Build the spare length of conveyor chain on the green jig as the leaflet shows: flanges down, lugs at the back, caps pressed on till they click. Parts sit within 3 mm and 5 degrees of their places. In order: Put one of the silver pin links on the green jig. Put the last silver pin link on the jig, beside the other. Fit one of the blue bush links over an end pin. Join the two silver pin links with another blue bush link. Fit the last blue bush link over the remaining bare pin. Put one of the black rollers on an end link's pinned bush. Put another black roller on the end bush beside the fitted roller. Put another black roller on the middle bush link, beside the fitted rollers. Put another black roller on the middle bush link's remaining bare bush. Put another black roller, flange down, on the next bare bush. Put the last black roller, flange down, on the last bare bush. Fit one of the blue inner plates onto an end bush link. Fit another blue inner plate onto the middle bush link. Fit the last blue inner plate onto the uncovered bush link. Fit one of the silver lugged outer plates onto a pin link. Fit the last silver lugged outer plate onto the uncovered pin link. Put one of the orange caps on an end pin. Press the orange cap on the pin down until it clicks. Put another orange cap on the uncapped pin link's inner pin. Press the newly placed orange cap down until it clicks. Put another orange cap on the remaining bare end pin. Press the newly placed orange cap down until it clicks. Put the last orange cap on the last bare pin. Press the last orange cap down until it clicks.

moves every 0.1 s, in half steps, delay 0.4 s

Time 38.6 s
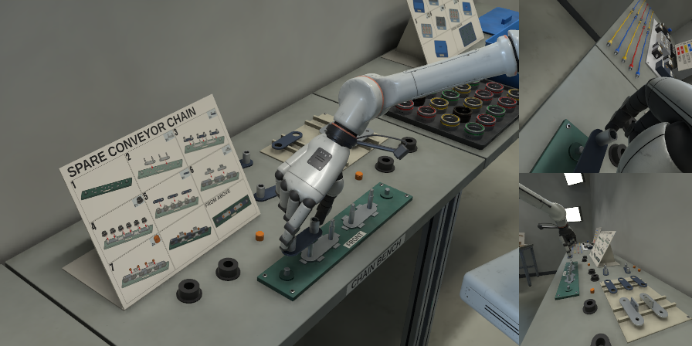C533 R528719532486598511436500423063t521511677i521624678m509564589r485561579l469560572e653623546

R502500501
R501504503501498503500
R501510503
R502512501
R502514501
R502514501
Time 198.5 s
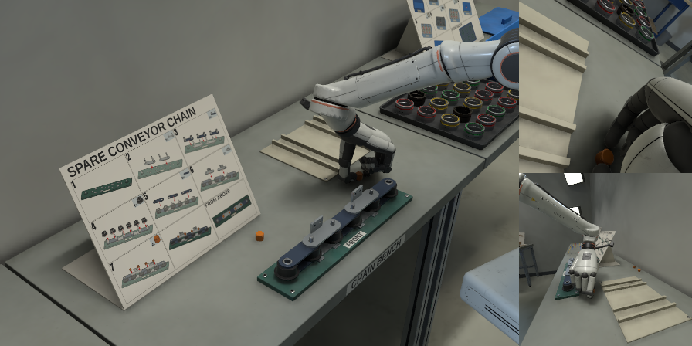C533 R571746623502600497584500554010t524545655i525589657m509562605r486557594l469556585e630635564

Rt500500499i500499499
Rt501503498i501497498m500500498r500500498l501500498
Rt501507496i501493496m500499495r500500496l501500496
Rt501509496i501492496r500500496
Rm500500495r500500496l501501496
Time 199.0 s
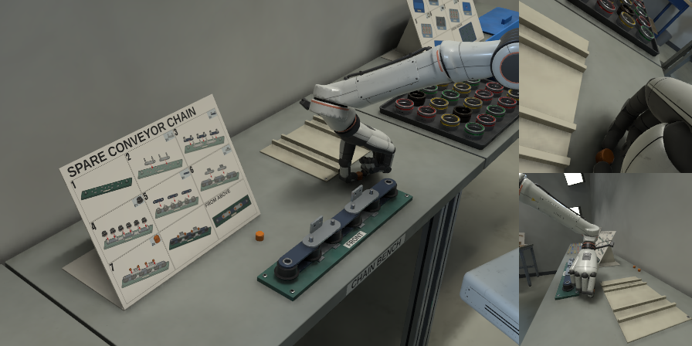C533 R571746623502600497584500554005t524547655i525583657m509562605r486557594l469556585e630635564

Rt501509497i501491497m500500495r500500496l501501496
Rr500501496
Rm500500496r500501496l500501497
Ri502491496m500500496r500501496l500501497
R503494499
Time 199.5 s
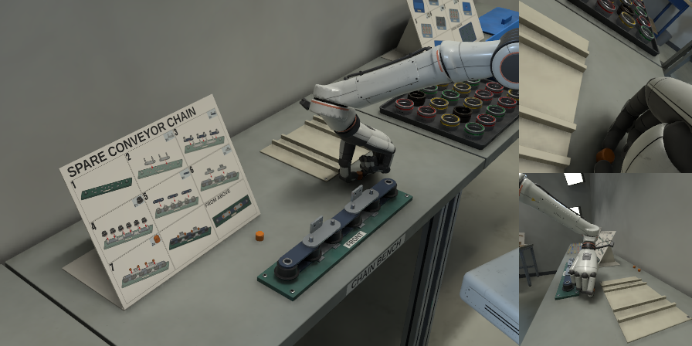C533 R571746623502600497584500554003t524548653i526582656m509562599r486557588l470556580e630636564

R501478498500498500500m500501496r499501497l500501497
R500460493500494500500
R492454473500484500500m500502498r499502498l500501498
R482458452500472500500
R475462437501466498500
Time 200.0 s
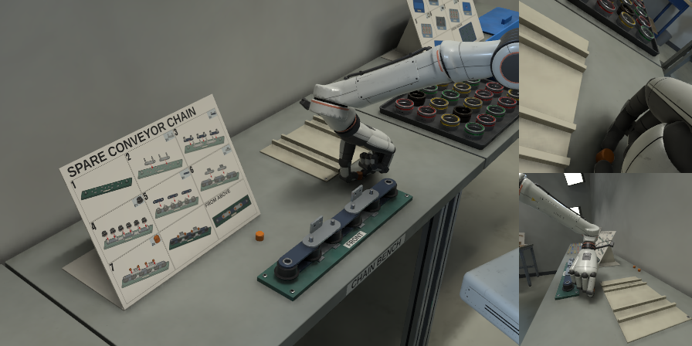C533 R571746622502600497584500554003t524548654i526582657m509562593r486558583l470558575e631635564

R473464433501464498500m500501499r500502499
R472468431500464500500
R472468431499464502500
R473470429499464502500
R472470431500464500500
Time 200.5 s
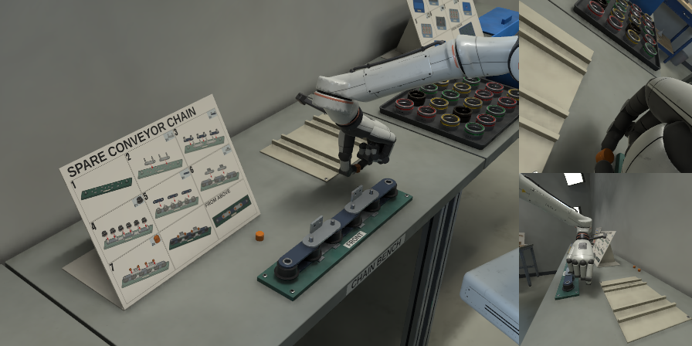C533 R566734612503600498570499571004t524548654i526582657m509564590r485560580l469559573e637630556

R472472431500466500500
R470474429499464502500
R472474431499464502500
R472476431497464501500
R471478428497464501500
